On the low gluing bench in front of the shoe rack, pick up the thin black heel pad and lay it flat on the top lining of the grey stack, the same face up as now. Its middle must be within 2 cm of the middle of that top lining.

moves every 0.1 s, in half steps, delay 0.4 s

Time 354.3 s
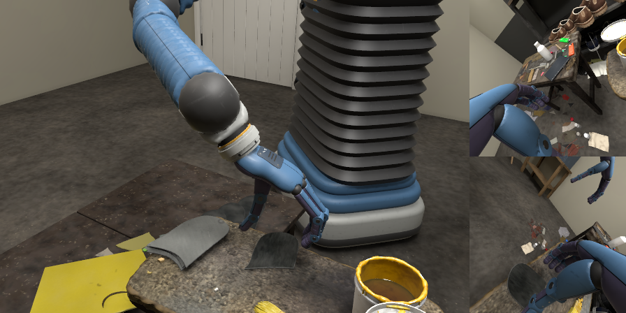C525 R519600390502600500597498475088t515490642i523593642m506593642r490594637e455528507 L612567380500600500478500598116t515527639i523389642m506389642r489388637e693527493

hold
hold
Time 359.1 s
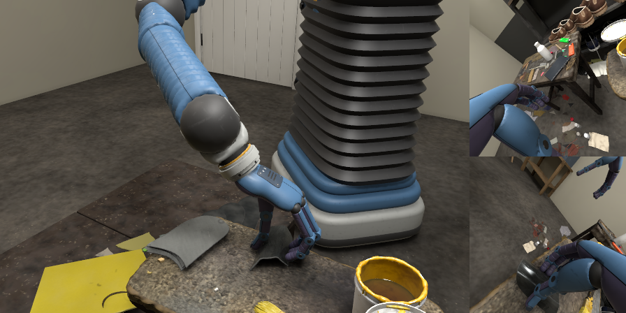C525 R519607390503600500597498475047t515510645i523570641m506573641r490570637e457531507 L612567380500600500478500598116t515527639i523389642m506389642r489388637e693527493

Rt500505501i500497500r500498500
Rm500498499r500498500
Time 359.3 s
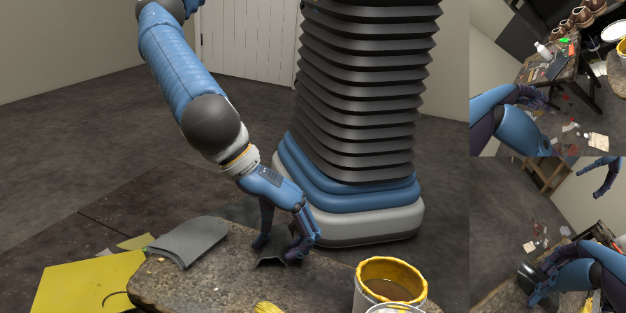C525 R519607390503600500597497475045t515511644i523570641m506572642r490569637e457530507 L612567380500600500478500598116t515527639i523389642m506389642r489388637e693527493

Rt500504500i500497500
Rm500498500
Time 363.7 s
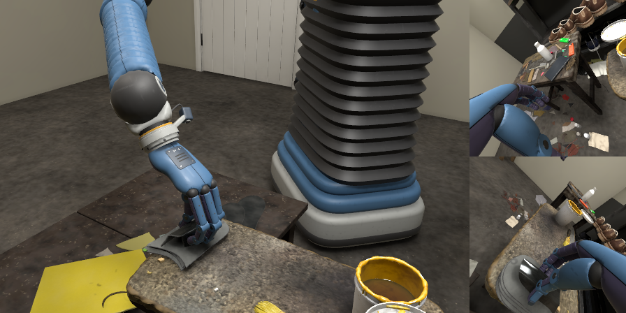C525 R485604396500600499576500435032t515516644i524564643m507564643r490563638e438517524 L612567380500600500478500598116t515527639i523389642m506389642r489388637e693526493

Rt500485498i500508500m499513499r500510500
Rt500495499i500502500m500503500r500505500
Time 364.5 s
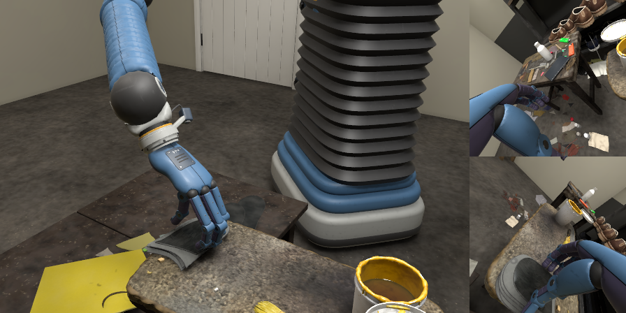C525 R485604396500600500576500435072t515496642i523583642m506584641r490582638e438518524 L612567380500600500478500598116t515527639i523389642m506389642r489388637e693526493

R482412518
R474418526
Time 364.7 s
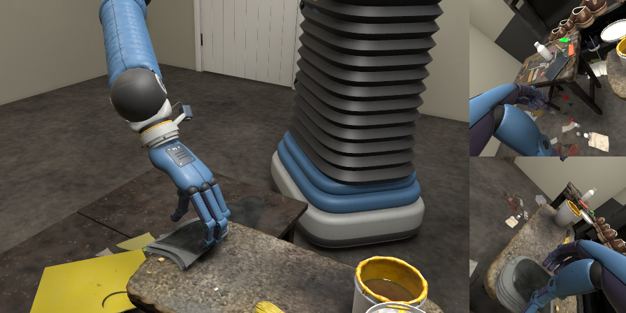C525 R485603396500600500576500435076t515495642i523586642m506587642r490587638e437517524 L612567380500600500478500598116t515527639i523389642m506389642r489388637e693526493

R470434531
R472448527e474450515
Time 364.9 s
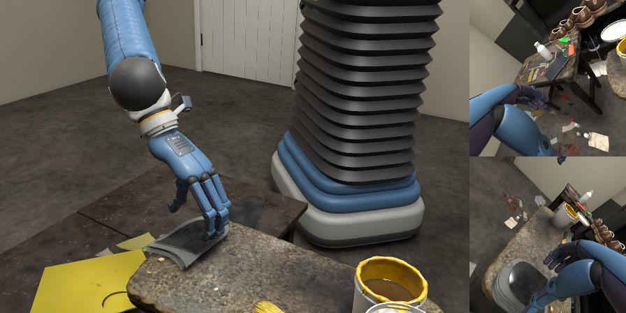C525 R485598396500600499576500435084t515491641i523591642m506591642r490592638e435513525 L612567380500600500478500598116t515527639i523389642m506389642r489388637e693526493

R482466518
R493482508
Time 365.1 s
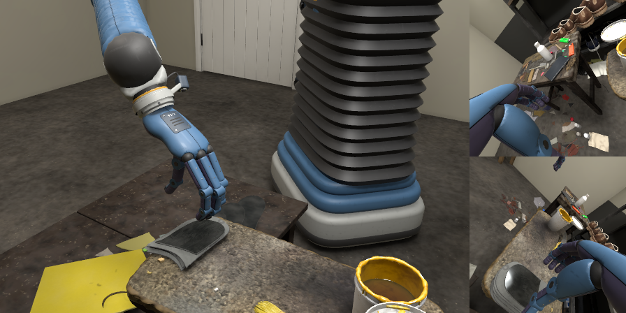C525 R482587398500600499576499435085t515492641i523591642m506591642r490592638e431507527 L612566380500600500478500598116t515527639i523389642m506389642r489388637e693526493

hold
hold
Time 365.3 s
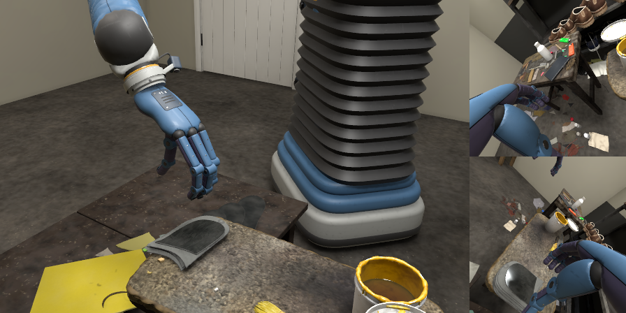C525 R479580401500600499576499435085t515492641i523591642m506591642r490592638e427500530 L612567380500600500478500598116t515527639i523389642m506389642r489388637e693526493

R501496503 L501496503
hold
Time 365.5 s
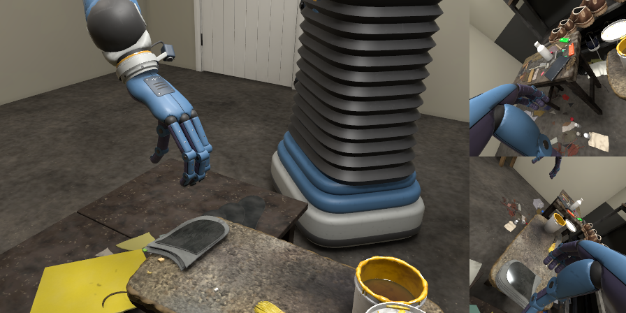C525 R477577403500600499576500435085t515492641i523591642m506591642r490592638e425495531 L612567380500600500478500598116t515527639i523389642m506389642r489388637e693527493

hold
R500496504
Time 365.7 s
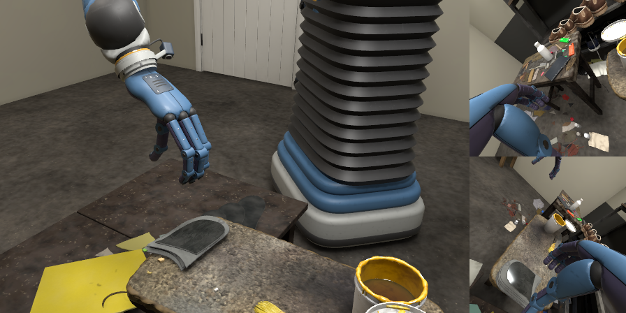C525 R477577403500600499576500435085t515492641i523591642m506591642r490592638e425495531 L612567380500600500478500598116t515527639i523389642m506389642r489388637e693527493

hold
hold
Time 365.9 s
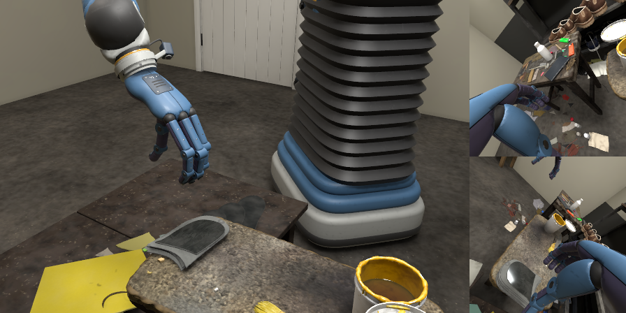C525 R477577403500600499576500435085t515492641i523591642m506591642r490592638e425495531 L612567380500600500478500598116t515527639i523389642m506389642r489388637e693527493

hold
hold
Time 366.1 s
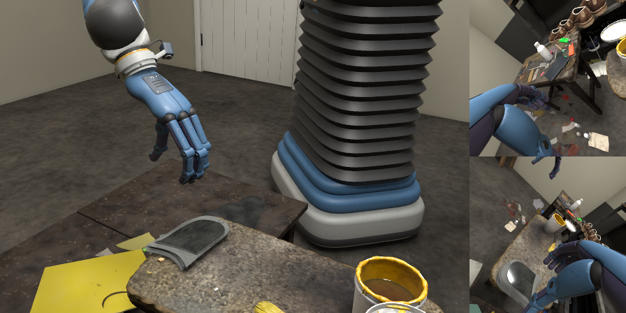C525 R477577403500600499576500435085t515492641i523591642m506591642r490592638e425495531 L612567380500600500478500598116t515527639i523389642m506389642r489388637e693527493

hold
hold
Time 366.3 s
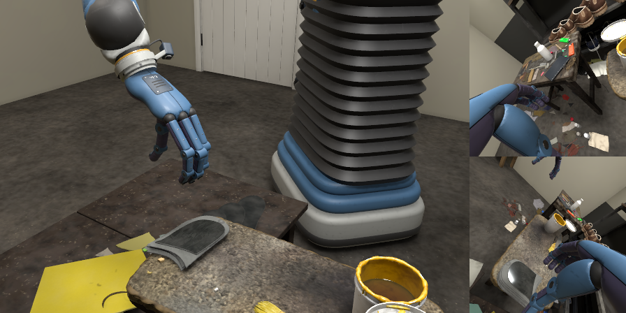C525 R476577404500600499576500435085t515492641i523591642m506591642r490592638e425494531 L612567380500600500478500598116t515527639i523389642m506389642r489388637e693527493

hold
hold
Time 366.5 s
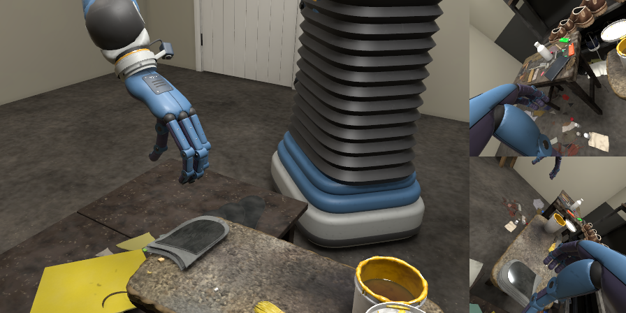C525 R476577404500600499576500435085t515492641i523591642m506591642r490592638e425494531 L612567380500600500478500598116t515527639i523389642m506389642r489388637e693527493

hold
hold
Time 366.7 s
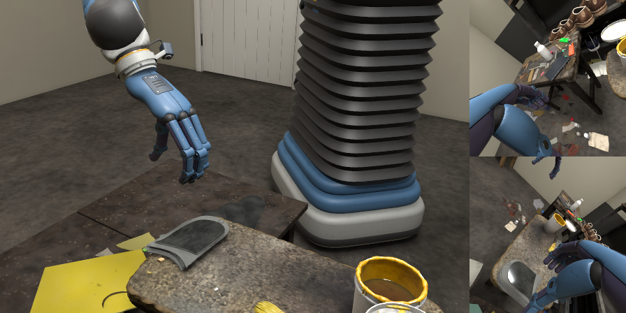C525 R476577404500600500576500435085t515492641i523591642m506591642r490592638e425494531 L612567380500600500478500598116t515527639i523389642m506389642r489388637e693527493

hold
hold
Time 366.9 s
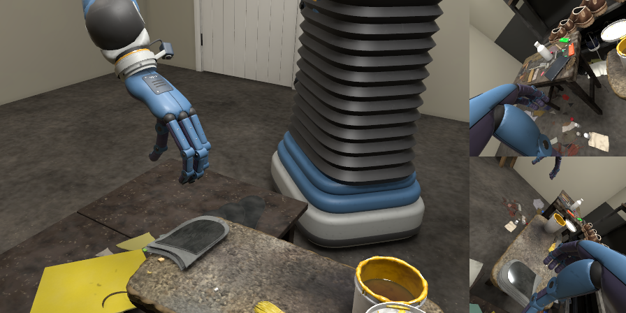C525 R476577404500600500576500435085t515492641i523591642m506591642r490592638e425494531 L612567380500600500478500598116t515527639i523389642m506389642r489388637e693527493

hold
hold
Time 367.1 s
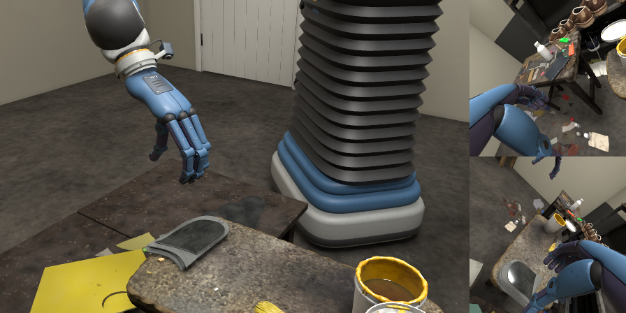C525 R476577404500600500576500435085t515492641i523591642m506591642r490592638e425494531 L612567380500600500478500598116t515527639i523389642m506389642r489388637e693527493

hold
hold
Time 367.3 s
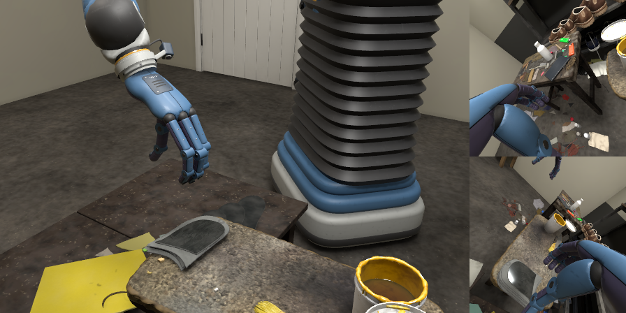C525 R476577404500600500576500435085t515492641i523591642m506591642r490592638e425494531 L612567380500600500478500598116t515527639i523389642m506389642r489388637e693527493

hold
hold
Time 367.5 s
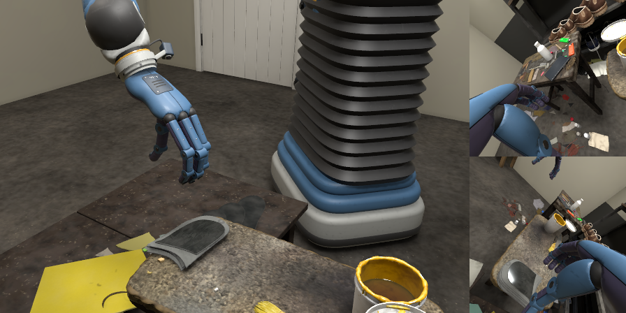C525 R476577404500600500576500435085t515492641i523591642m506591642r490592638e425494531 L612567380500600500478500598116t515527639i523389642m506389642r489388637e693527493

done
